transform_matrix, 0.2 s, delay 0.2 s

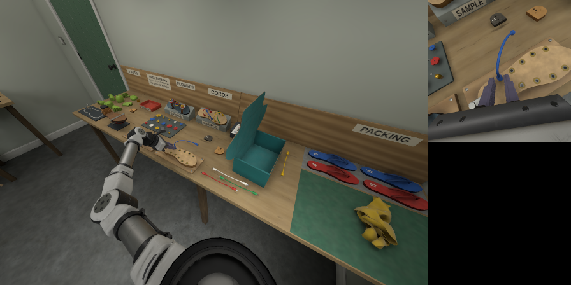R 858 298 61, 45 -49 -75, -73 -68 0, 20. Base. Camera 253 5 663, 74 5 -67, 6 -100 0
matrix: 0.510 -0.731 0.453 0.858 -0.543 -0.682 -0.490 0.298 0.667 0.004 -0.745 0.061; gripper: 0.020
base: 0.000 0.000 0.000

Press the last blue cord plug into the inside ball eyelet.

matrix: 0.134 -0.909 0.395 0.849 -0.832 -0.320 -0.454 0.306 0.539 -0.268 -0.799 0.105
